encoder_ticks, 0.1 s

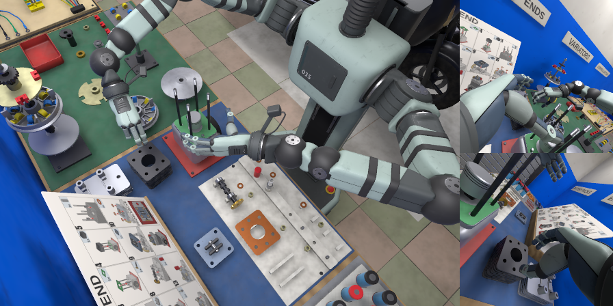R joints 120 34 32 66 -15 -56 -75, 610 -188 130, 7 25 -97, 25 93 26, 45, tips 13 11 104, 20 68 105, 5 68 105, -8 34 55. L joints 112 47 74 119 5 13 9, 500 -36 266, -6 -98 -18, -100 6 1, 81, tips 13 21 98, 18 -99 98, 3 -100 99, -11 -100 96. Torso joints 660. Base. Camera 744 301 880, -34 -35 -88, -76 65 4
3414,2437,2408,2795,1878,1409,1190,45,13,11,104,20,68,105,5,68,105,-8,34,55,3323,2578,2888,3403,2103,2192,2154,81,13,21,98,18,-99,98,3,-100,99,-11,-100,96,660,0,0,2048

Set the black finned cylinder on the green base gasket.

3255,2374,2515,2552,1823,1195,1151,45,13,11,104,20,68,105,5,68,105,-8,34,55,3324,2579,2888,3404,2103,2192,2154,81,13,21,98,18,-99,98,3,-100,99,-11,-101,96,660,0,0,2048
